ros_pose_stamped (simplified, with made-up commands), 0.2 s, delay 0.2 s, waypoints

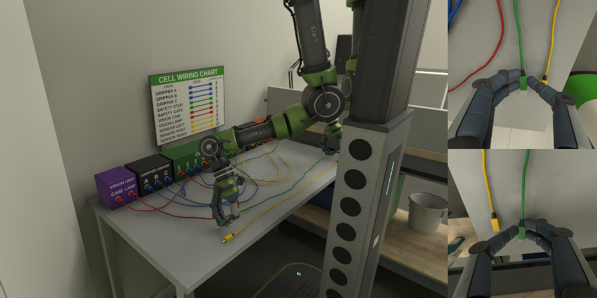R 177 -378 840, 7 -5 -100, 100 5 7, 8, tips 0 -14 144, 12 11 146, -12 11 146. L 172 369 840, 7 5 -100, -100 2 -7, 8, tips 0 15 145, 12 -11 146, -12 -10 146. Base. Camera -374 913 1397, 65 -66 -38, -72 -70 -2
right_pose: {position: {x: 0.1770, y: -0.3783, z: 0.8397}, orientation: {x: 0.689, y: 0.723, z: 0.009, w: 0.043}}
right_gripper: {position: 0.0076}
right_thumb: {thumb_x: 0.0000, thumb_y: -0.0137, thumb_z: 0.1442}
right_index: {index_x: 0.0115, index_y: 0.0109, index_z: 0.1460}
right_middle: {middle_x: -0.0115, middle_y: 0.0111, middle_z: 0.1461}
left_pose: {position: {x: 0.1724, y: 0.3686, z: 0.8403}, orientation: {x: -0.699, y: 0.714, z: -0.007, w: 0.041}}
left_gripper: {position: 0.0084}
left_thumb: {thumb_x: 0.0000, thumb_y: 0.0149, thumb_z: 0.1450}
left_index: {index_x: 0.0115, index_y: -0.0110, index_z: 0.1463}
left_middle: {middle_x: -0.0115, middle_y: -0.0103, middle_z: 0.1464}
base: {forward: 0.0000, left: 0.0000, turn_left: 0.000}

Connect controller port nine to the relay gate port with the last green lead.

right_pose: {position: {x: 0.2230, y: -0.3599, z: 0.8632}, orientation: {x: 0.602, y: 0.797, z: 0.012, w: 0.042}}
right_gripper: {position: 0.0000}
right_thumb: {thumb_x: 0.0000, thumb_y: -0.0078, thumb_z: 0.1423}
right_index: {index_x: 0.0115, index_y: 0.0060, index_z: 0.1440}
right_middle: {middle_x: -0.0115, middle_y: 0.0071, middle_z: 0.1451}
left_pose: {position: {x: 0.2407, y: 0.3427, z: 0.8653}, orientation: {x: -0.610, y: 0.791, z: -0.008, w: 0.042}}
left_gripper: {position: 0.0000}
left_thumb: {thumb_x: 0.0000, thumb_y: 0.0110, thumb_z: 0.1438}
left_index: {index_x: 0.0115, index_y: -0.0078, index_z: 0.1452}
left_middle: {middle_x: -0.0115, middle_y: -0.0074, middle_z: 0.1454}
base: {forward: -0.0001, left: -0.0004, turn_left: 0.000}
